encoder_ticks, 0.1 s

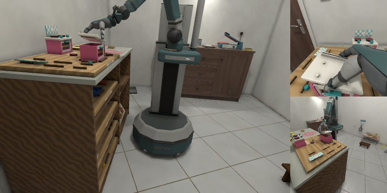R joints 56 13 119 -9 57, 422 -470 950, 69 -12 -71, -14 -99 3, 95, tips 15 -10 124, 21 100 126, 3 101 125. Torso joints 489. Base. Camera 1357 -103 1012, -92 -6 -39, -9 99 6
2684,2195,3404,1947,2701,95,15,-10,124,21,100,126,3,101,125,489,0,0,2048

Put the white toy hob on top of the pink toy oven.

2684,2205,3409,1933,2698,80,15,13,128,21,88,128,4,91,125,489,0,0,2048
